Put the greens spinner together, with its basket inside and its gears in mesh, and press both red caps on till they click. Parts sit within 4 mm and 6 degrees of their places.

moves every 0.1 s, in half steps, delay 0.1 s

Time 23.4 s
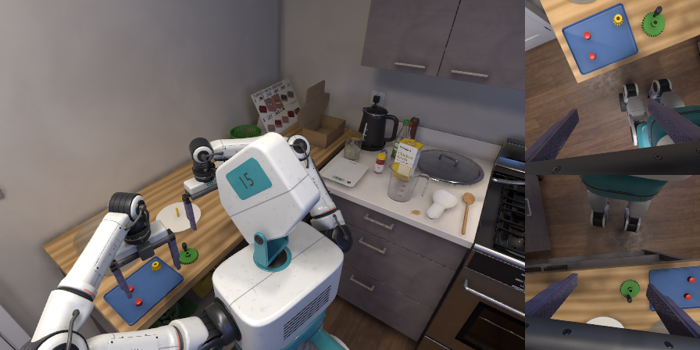C535 R453677438500600500423500436128e523624461 L422677377500600500577500564128e415628304

hold
R500496500 L500496500
R500484500e500484500 L500484500e500484500
R500470500e500468500 L500470500e500468500
R500458500e500460500 L500458500e500460500
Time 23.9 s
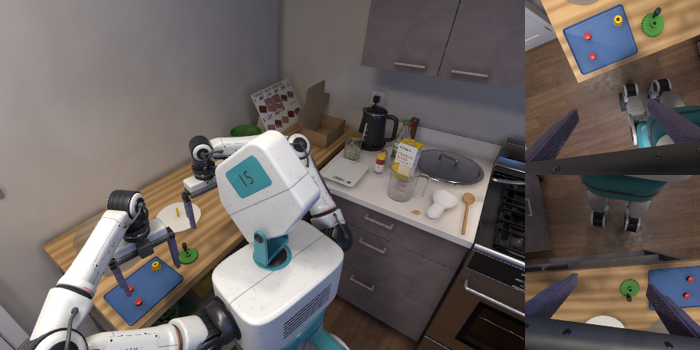C535 R453675438500600500424500436128e523623461 L422675377500600500577500564128e415627304

R500450500e500458497 L500450500e501456502
R500450500e500458497 L500450500e501456502
R500458500e500460500 L500458500e500460500
R500464500e500462500 L500464500e500460500
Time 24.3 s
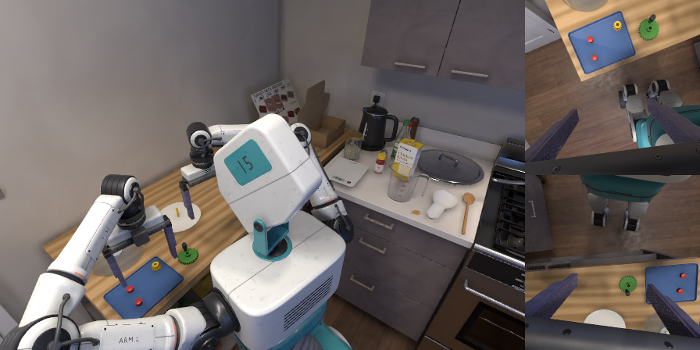C535 R453664438500600500423500436128e523614461 L422664377500600500577500564128e415617304

R500462500e500460500 L500462500e500460500
R500460500e500460500 L500460500e500460500
R500462500e500460500 L500462500e500460500
R500464500e500460500 L500464500e500460500
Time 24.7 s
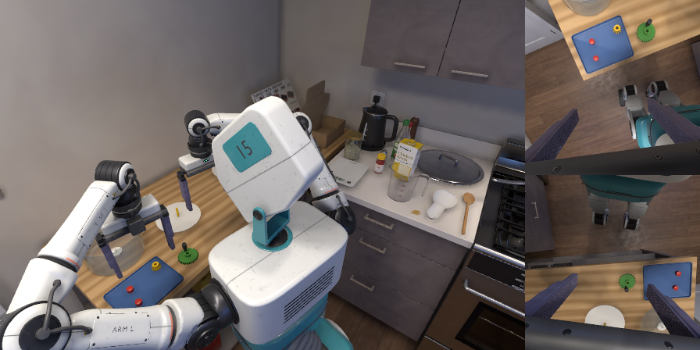C535 R453655438500600500423500436128e523605461 L422655377500600500577500564128e415608304

R500466500e500462503 L500466500e499462498
R500474500e501464504 L500474500e496466498
R500488500 L500488500
hold
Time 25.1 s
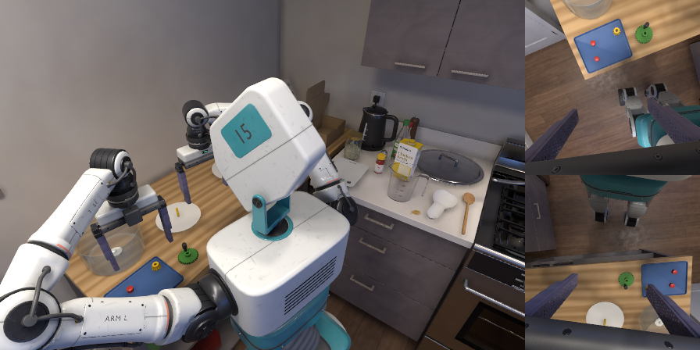C535 R453649438500600500424500436128e523596461 L422649377500600500577500564128e415600304

hold
hold
hold
E499500
E486499
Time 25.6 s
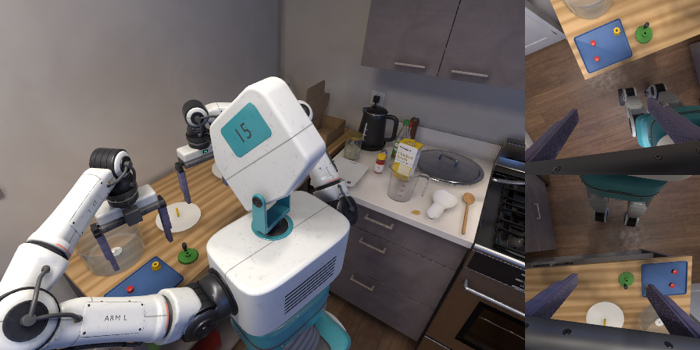C535 R453649438500600500423500436128e523596461 L422649377500600500577500564128e415599304

E460498
E426496
E395495
E373494
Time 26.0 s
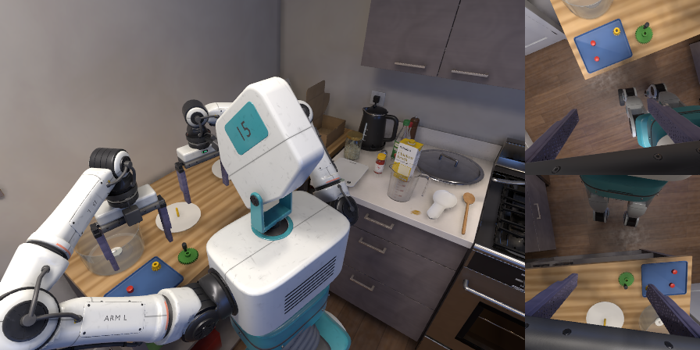C535 R453649438500600500423500436128e523596461 L422649377500600500577500564128e415599304

E362493
E364493
E379494
E406495
